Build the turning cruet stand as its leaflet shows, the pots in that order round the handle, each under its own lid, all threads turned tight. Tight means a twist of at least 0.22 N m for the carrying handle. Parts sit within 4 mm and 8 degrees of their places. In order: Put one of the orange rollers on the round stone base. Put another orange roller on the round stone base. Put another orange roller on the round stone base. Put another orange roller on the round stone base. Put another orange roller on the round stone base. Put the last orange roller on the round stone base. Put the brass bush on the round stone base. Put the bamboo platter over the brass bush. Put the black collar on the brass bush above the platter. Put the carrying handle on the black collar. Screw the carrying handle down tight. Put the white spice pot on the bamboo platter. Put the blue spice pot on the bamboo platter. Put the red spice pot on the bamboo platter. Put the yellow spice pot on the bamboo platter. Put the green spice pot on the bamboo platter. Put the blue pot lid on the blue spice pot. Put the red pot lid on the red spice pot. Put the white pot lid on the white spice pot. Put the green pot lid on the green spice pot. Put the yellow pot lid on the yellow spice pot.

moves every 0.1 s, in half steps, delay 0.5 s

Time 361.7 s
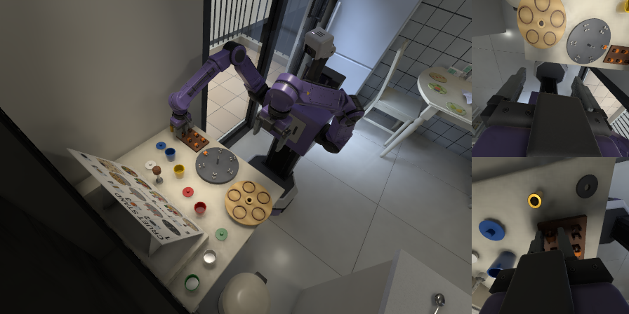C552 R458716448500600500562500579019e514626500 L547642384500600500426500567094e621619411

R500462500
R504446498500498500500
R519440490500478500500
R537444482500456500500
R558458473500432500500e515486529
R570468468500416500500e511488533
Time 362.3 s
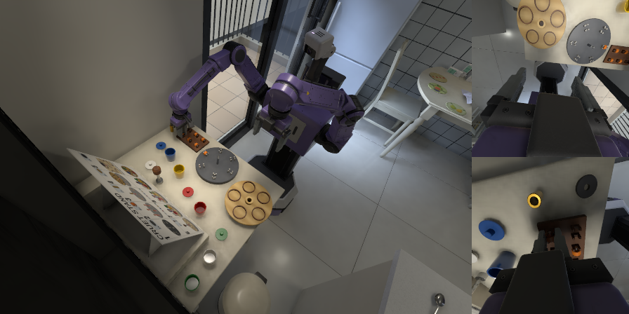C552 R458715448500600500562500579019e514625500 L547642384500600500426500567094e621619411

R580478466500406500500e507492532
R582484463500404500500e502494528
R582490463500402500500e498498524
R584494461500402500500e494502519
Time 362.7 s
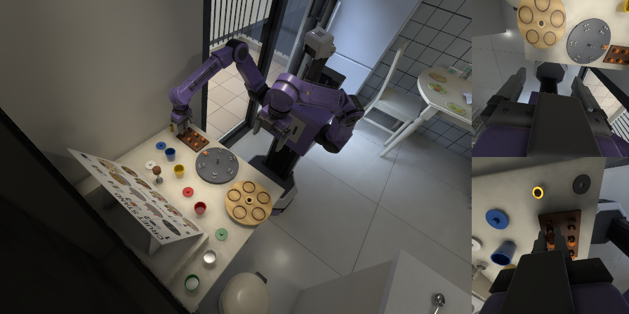C552 R461706446500600500551500586019e517622503 L547642384500600500426500567094e620619411

R584496461500402500500e491504516
R584496461500402500500
R584498461500402500500
R582502463501400498500
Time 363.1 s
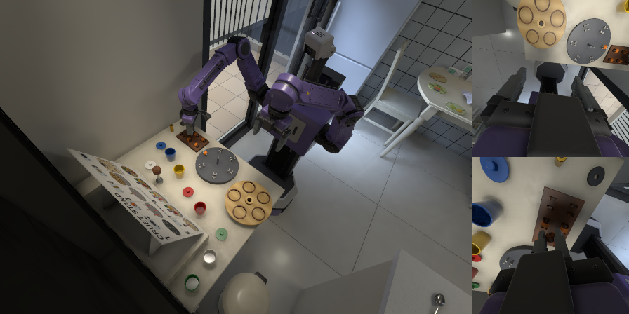C552 R473703441500600500505500600019e518621508 L547642384500600500426500567094e620619411

R582506463501400498500
R582510463501402498500e477516493
R582514463498404499500
R578518464498410499500
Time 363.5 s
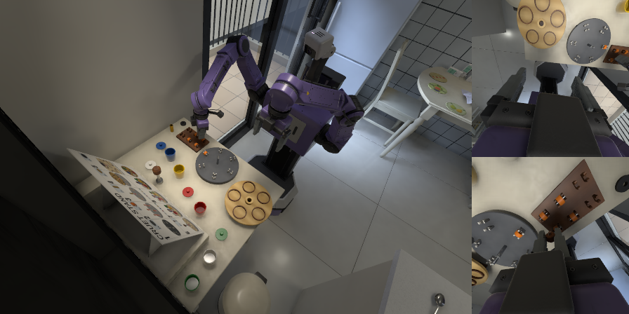C552 R486702435499600500454500589019e517622510 L547642384500600500426500567094e620619411

R562526471498428499500
R543532481498450499500
R525526490500472500500
R511516496
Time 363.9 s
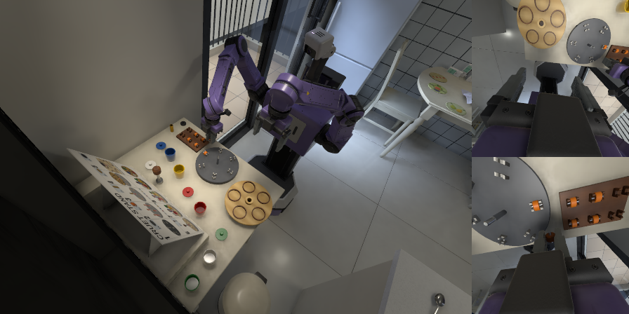C552 R499703430500600501415499553019e514624508 L547642384500600500426500567094e620619411

hold
hold
hold
hold
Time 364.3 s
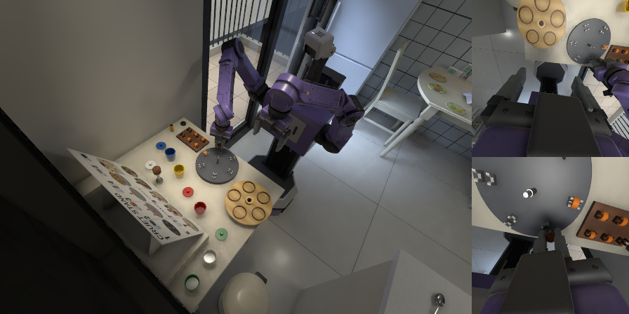C552 R508707426500600500402500518019e512626505 L548642384500600500426500567094e620619411

R500504497
R500508497
R500512497500498500500
R500512497
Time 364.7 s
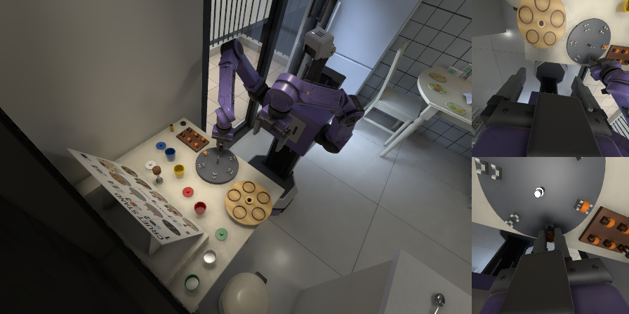C552 R509708426500600500401500514019e511626505 L547642384500600500426500567094e620619411

R501512498
R500512500
R500512500
R500512500
R500512500
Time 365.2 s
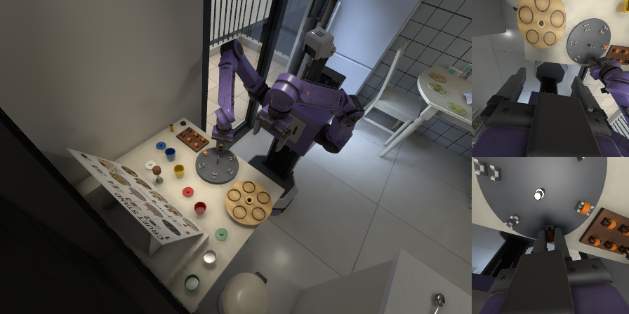C552 R509710425500600500401500514019e511627504 L547642384500600500426500567094e620619411

R500512500
hold
hold
hold
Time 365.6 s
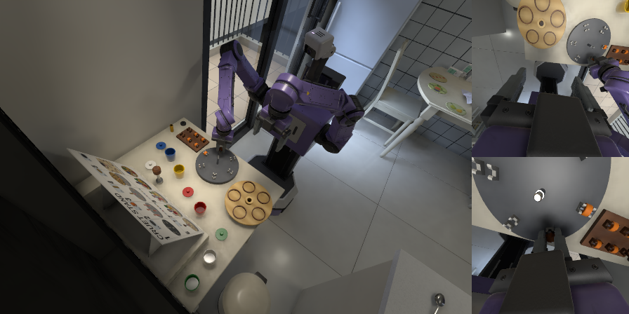C552 R509712425500600500401500513019e511627503 L547642384500600500426500567094e620619411

hold
R500502500
R500502500500500500511
hold
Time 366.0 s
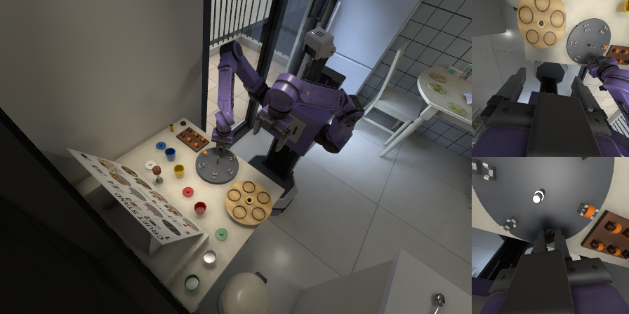C552 R509713425500600500401500513019e511627503 L547642384500600500426500567094e620619411

hold
hold
R500496500
R500478500e499500510
R499458502498504499500
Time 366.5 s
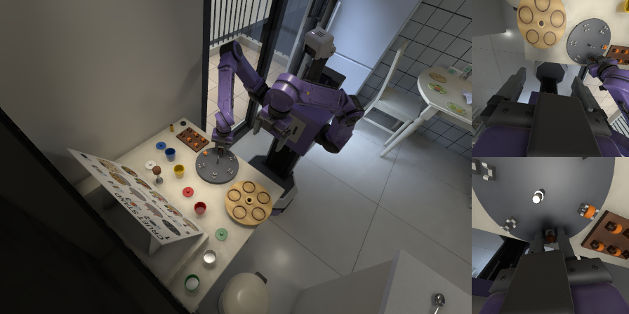C552 R509713425500600500401500513030e510627503 L547642384500600500426500567094e620619411

R489450509498522499500
R477454520500546500503
R463464531500570500500
R453474536500584500500
R448482539500594500500e527478523
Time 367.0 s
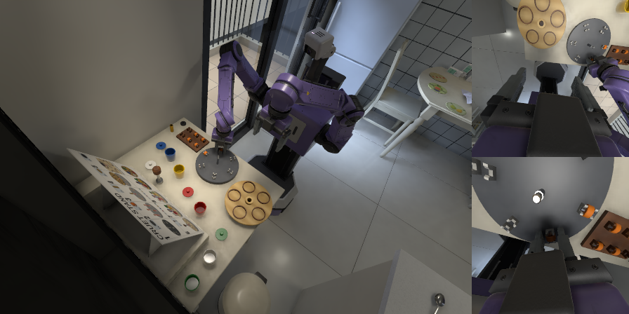C552 R509711425500600500401500514030e511627504 L547642384500600500426500567094e620619411

R446488541500596500500
R446492541500598500500
R446494541500598500500
R446496541502598501500
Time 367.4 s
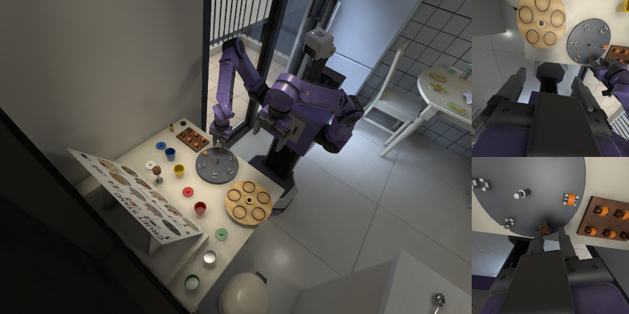C552 R504705429500600500409500542033e514624508 L548642384500600500426500567094e620619411

R448496542500598500500e530484502
R447498544500598500500e527486499
R445500542500598500500e524488497
R445504542500598500500e523488488
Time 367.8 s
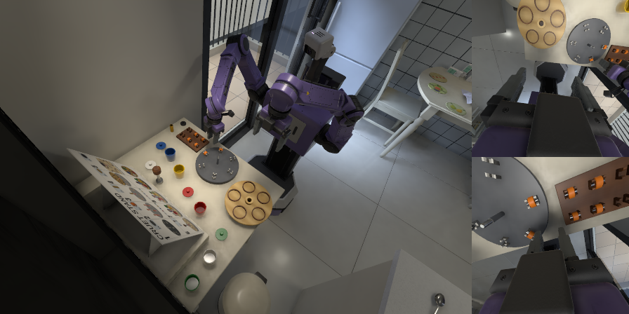C552 R496703435500600499442501582033e519620511 L547642384500600500426500567094e620619411

R446506541500598500500e523490483
R449508541500596500500e520492480
R450512539500592500500e517496477
R460520531502574501500e508498478
